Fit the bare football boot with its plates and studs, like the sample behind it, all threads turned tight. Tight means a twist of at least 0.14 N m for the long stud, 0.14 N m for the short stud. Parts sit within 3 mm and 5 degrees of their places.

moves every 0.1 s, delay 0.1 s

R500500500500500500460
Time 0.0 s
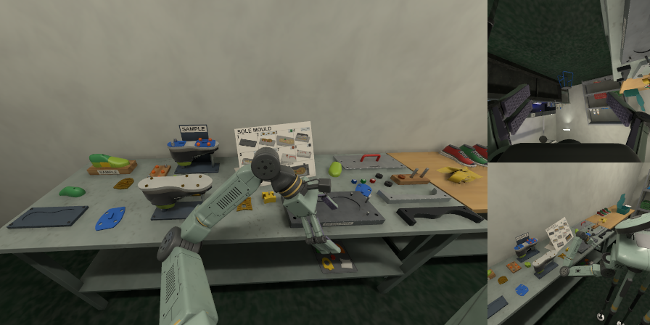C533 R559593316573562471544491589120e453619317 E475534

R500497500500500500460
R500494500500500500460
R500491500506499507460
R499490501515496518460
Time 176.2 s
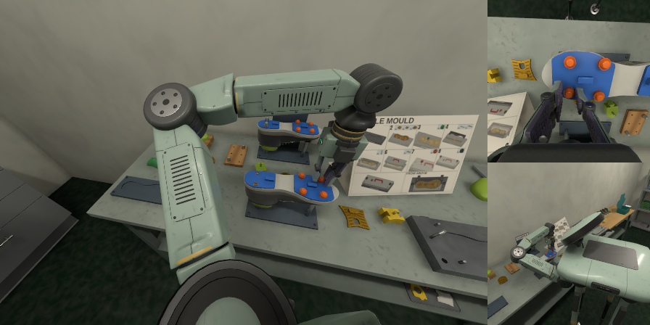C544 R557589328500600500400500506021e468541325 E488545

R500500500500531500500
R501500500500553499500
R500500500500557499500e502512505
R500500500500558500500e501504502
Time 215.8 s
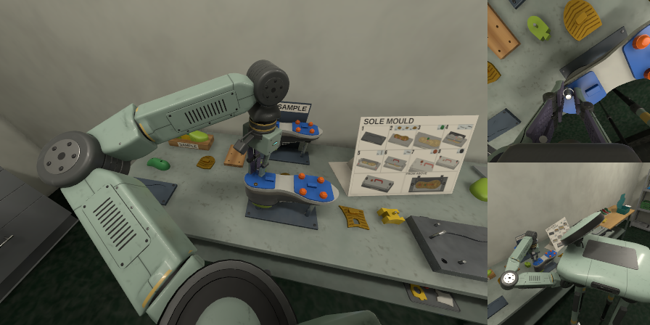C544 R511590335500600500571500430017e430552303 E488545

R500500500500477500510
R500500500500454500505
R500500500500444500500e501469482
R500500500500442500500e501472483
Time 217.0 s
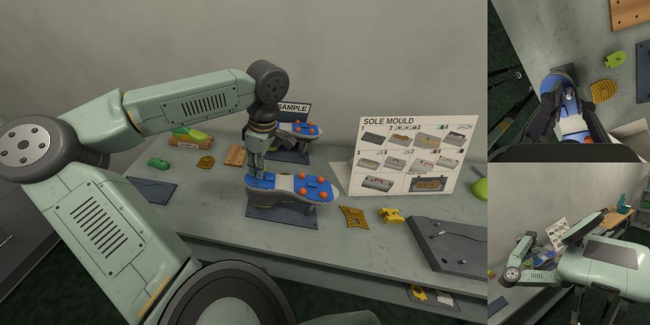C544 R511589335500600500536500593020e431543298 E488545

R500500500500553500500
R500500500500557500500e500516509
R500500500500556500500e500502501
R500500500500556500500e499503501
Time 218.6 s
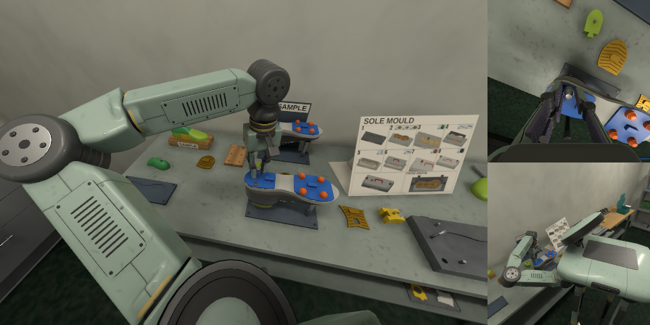C544 R511589335500600500589500546022e431541297 E488545

R500500500500442500500e500501501
R500500500500450500478e500501501
R500500500500488500500
R500500500500531500500
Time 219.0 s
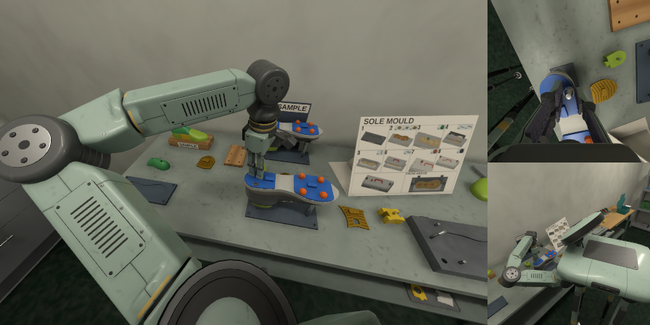C544 R511589335500600500539500592022e431541297 E488545

R500500500500554500500
R500500500500558500500e500517510
R500500500500558500500e500508504
R500500500500558500500e500502501
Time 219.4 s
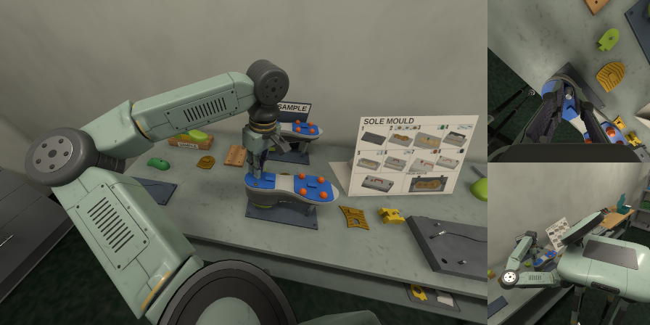C544 R511589335500600500589500546017e430550302 E488545

R500500500500558500500e500497498
R500500500500557500500e500499500
R500500500500557500500e500502501
R500500500500551500510
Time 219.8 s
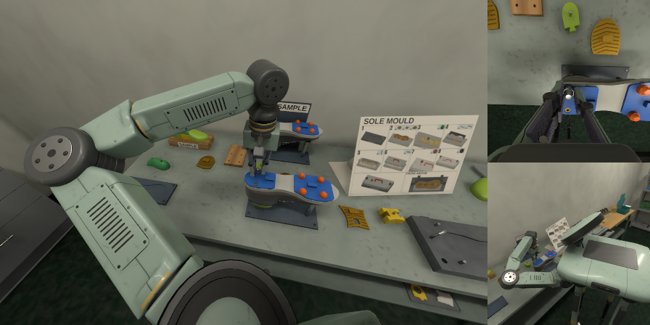C544 R511589335500600500593500464017e430550302 E488545

R500500500500512500506e500498499
R500500500500471500500
R500500500500462500500
R500500500500472500500
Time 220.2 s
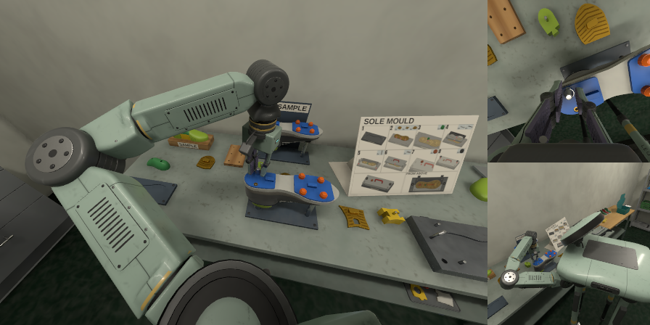C544 R511589335500600500589500454023e430548301 E488545

R500500500500480500500
R500500500500481500500
R500500500500481500500
R500500500500478500500
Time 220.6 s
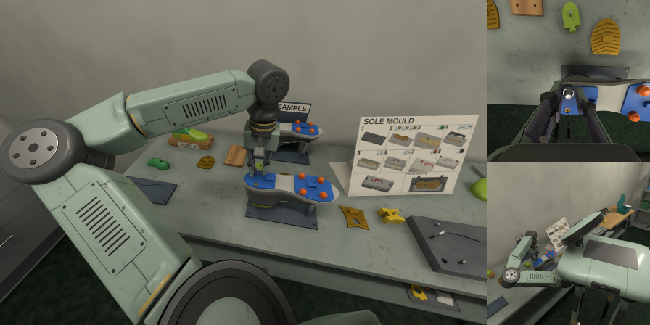C544 R511590335500600500600500492023e431542297 E488545

R500500500500466500500e500496497
R500500500500459500477e499507504
R500500500500486500500e498518510
R500500500500521500500
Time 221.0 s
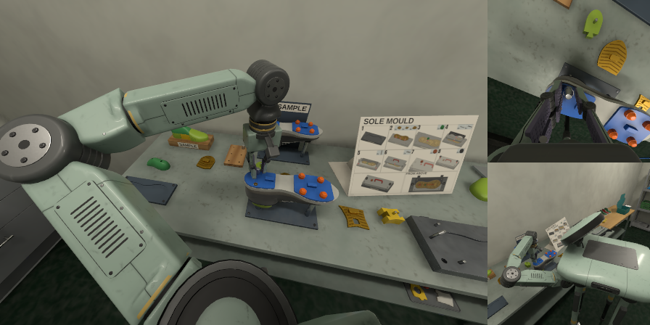C544 R511589335500600500593500537021e430544298 E488545

R500500500500541500500
R500500500500543500500e500507504
R500500500500531500500e500497498
R500500500500516500500
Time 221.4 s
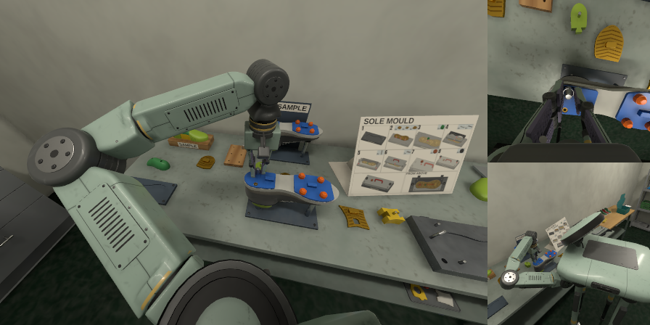C544 R511589335500600500599500485018e430548301 E488545

R500500500500508500500
R500500500500505500500
hold
hold
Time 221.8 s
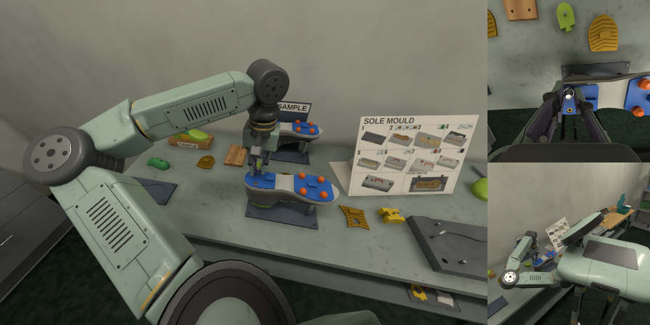C544 R511589335500600500597500475017e430549301 E488545

R500500500500501500510
R500500500500501500507
hold
hold
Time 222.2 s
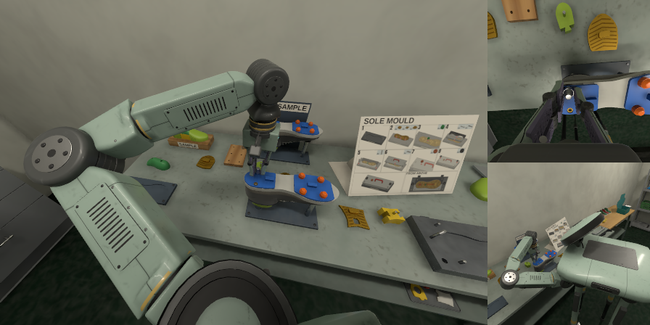C544 R511589335500600500597500474023e430549301 E488545

R500497500
R500482500
R499465503501499500506
R496459514505496499500
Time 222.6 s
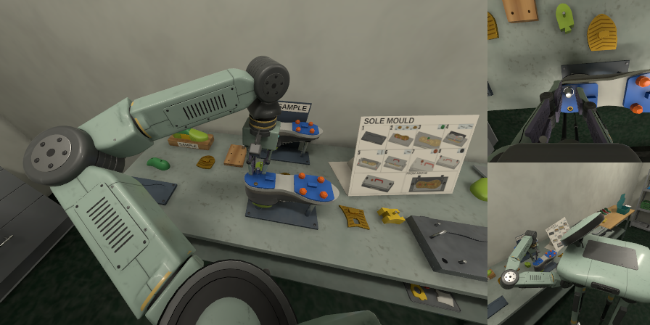C544 R511584335500600500597500474024e432546301 E488545

R492463528509494499500
R488481542512492499500e500491495
R486499549513491498500e497500497
R485511552513490498500
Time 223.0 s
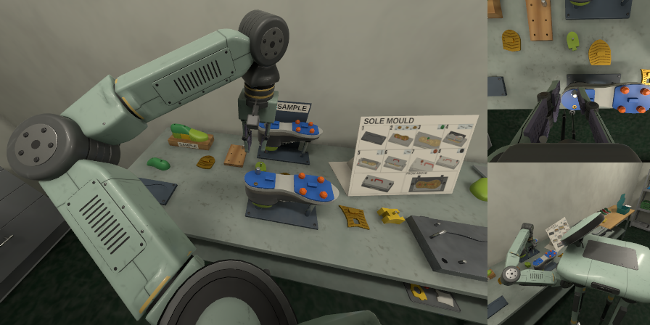C544 R508572349501599513599501483030e432543299 E488545

R485517554513490498500
R487518554511490498500
R489517554507490498500
R491515554501491498500
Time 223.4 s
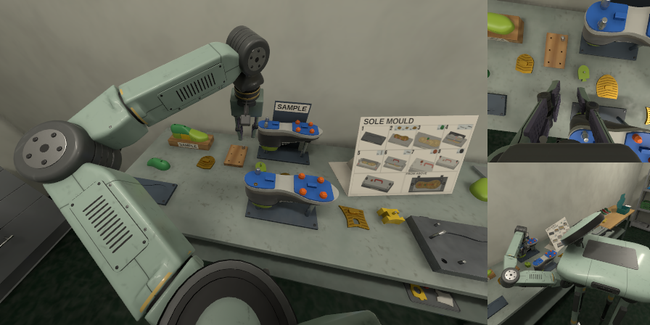C544 R502579371501596529600500498030e432547303 E488545

R494514553496491498500
R497513554492490498500
R499516553489490499500
R501525547488491499500
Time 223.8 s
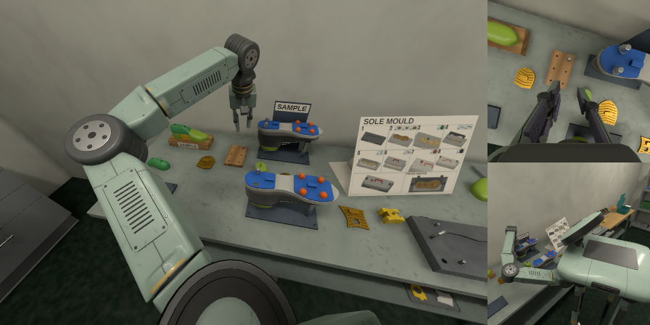C544 R499584393501598520599497512030e445549316 E488545

R501536540488490500500
R501545529489490500500
R501552520491490500500
R500553512496491500500
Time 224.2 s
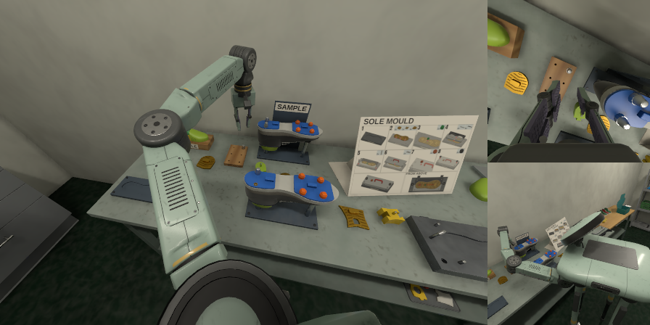C544 R499599408501600502597499526030e461558328 E488545

R500550506499491501500
R500538502501493501500
R500528501501495500500
R500515500
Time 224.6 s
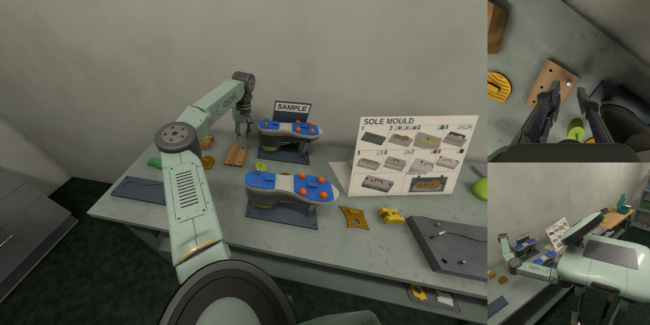C544 R499618411500600500593500537030e460566330 E488545

R500507500500499500500
R500502500
hold
hold
